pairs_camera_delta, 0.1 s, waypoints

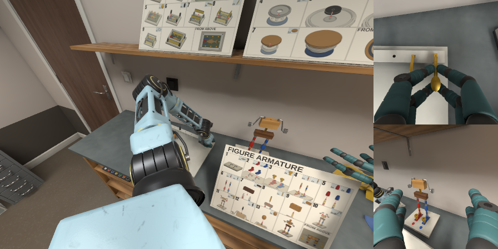R 513 93 387, -10 -55 83, 100 -6 8, 112, tips 19 -66 131, 19 66 131, -19 66 131, -19 -66 131. L 132 120 803, 23 48 85, 85 33 -41, 1, tips 19 8 131, 19 -9 131, -19 -6 130, -19 6 130. Base. Head 72 38. Camera 652, 0 -78 -62

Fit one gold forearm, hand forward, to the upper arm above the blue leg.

R: position x=+0 y=-1 z=+1 rotation rx=+0.0 ry=+0.5 rz=+0.4 thumb thumb_x=+0 thumb_y=+0 thumb_z=+0 index index_x=+0 index_y=+0 index_z=+0 middle middle_x=+0 middle_y=+0 middle_z=+0 ring ring_x=+0 ring_y=+0 ring_z=+0 | L: position x=+0 y=-8 z=-6 rotation rx=-0.3 ry=+0.0 rz=-0.1 grip=-1 thumb thumb_x=+0 thumb_y=-9 thumb_z=-4 index index_x=+0 index_y=+15 index_z=-7 middle middle_x=+0 middle_y=+12 middle_z=-6 ring ring_x=+0 ring_y=-12 ring_z=-6 | base forward=+0 left=+0 turn_left=+0.0 | head pan=-0.4 tilt=+0.0
